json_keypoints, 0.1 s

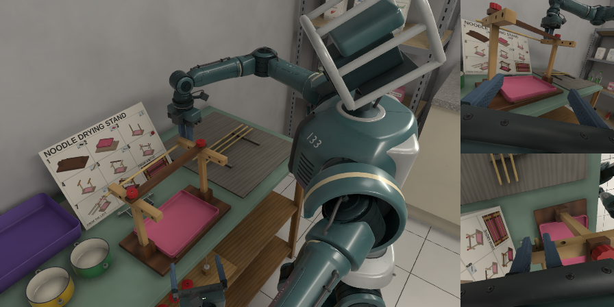R 512 -266 242, 1 0 -100, -89 45 -1, 20. L 387 146 123, 38 -92 12, -92 -39 -3, 110. Base. Camera 194 700 932, 13 -79 -60, -99 -16 -1
{"right": {"points": [511.2, -266.7, 361.9, 530.4, -275.6, 242.0, 494.4, -257.2, 241.7]}, "left": {"points": [341.5, 255.7, 108.3, 327.5, 120.6, 120.9, 447.2, 171.0, 125.3]}, "base": [0.0, 0.0, 0.000]}

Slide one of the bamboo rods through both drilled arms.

{"right": {"points": [497.9, -291.9, 378.9, 517.3, -300.6, 259.0, 481.2, -282.2, 258.7]}, "left": {"points": [341.6, 255.9, 108.4, 327.5, 120.8, 120.9, 447.3, 171.2, 125.2]}, "base": [-0.1, 0.0, 0.000]}
